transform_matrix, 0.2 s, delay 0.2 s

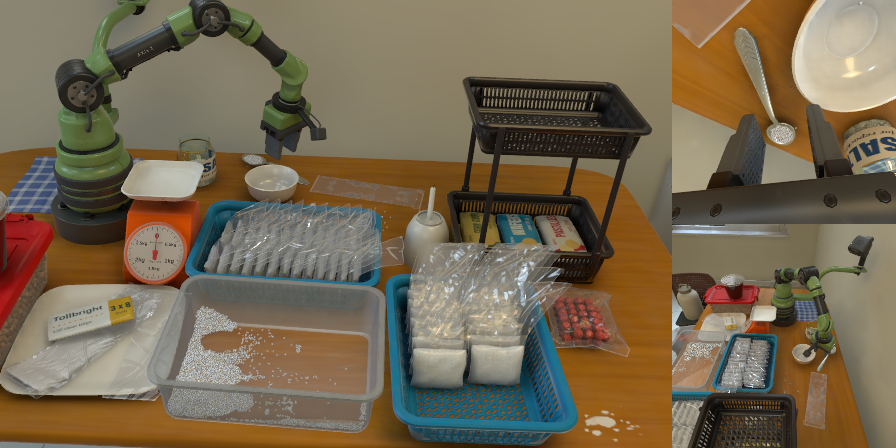R 333 183 81, -16 11 -98, -59 -81 1, 39. Camera 463 -1149 762, 0 84 -55, 100 3 3
matrix: 0.791 -0.590 -0.161 0.333 -0.580 -0.808 0.108 0.183 -0.194 0.008 -0.981 0.081; gripper: 0.039

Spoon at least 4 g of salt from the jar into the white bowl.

matrix: 0.815 -0.558 -0.156 0.344 -0.548 -0.830 0.107 0.200 -0.189 -0.002 -0.982 0.043
